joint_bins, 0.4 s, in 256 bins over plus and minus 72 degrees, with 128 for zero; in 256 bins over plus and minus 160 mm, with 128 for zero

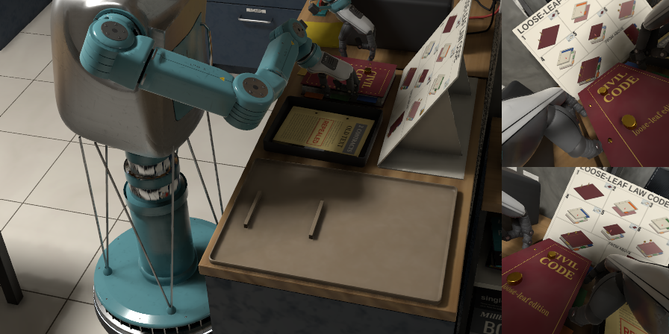R joints 73 -8 -89 85 22 -81 105, 466 180 39, 4 32 -95, 100 -7 1, 35, tips 15 12 124, 15 81 125, 6 43 74. L joints 78 81 -91 117 52 -39 51, 476 348 39, 0 -13 -99, -100 7 0, 35, tips 15 -13 124, 15 -81 126, 6 -44 75. Torso joints 256. Base. Camera 806 -1446 1143, -27 73 -63, 95 30 -5

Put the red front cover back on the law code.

128 128 128 128 128 128 128 88 129 128 128 128 128 129 128 128 128 127 128 128 128 127 129 129 93 128 128 128 128 128 128 128 128 128 128 128 128 128
